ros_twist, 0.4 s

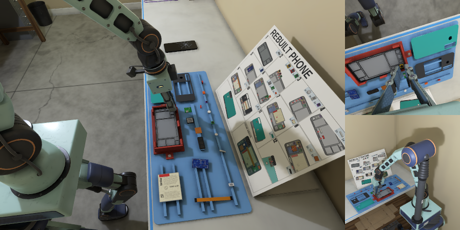R 400 214 53, 21 9 -97, 2 99 10, 15. Camera 369 -263 578, 4 63 -78, 99 -11 -3

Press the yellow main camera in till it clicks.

twist: {linear: {x: -0.001, y: 0.007, z: -0.002}, angular: {x: -0.21, y: 0.44, z: 0.05}}
gripper: {position: 0.015}
